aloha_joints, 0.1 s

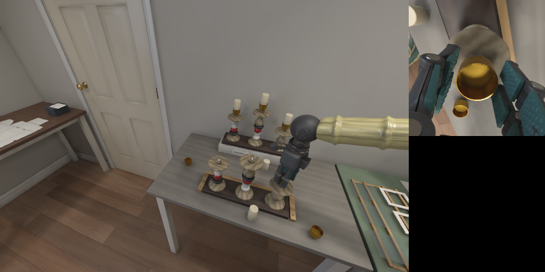R joints 122 47 56 120 -76 -72 -168, 633 -187 185, 1 0 -100, 78 -62 0, 49. Torso joints 609. Base. Camera 136 20 695, 79 19 -58, 23 -97 0
[2.126, 0.828, 0.978, 2.095, -1.328, -1.250, -2.924, 0.44, 0.609, 0.000, 0.000, 0.000]

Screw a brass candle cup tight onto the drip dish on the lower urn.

[2.132, 0.826, 0.971, 2.095, -1.326, -1.245, -2.865, 0.08, 0.609, 0.000, 0.000, 0.000]
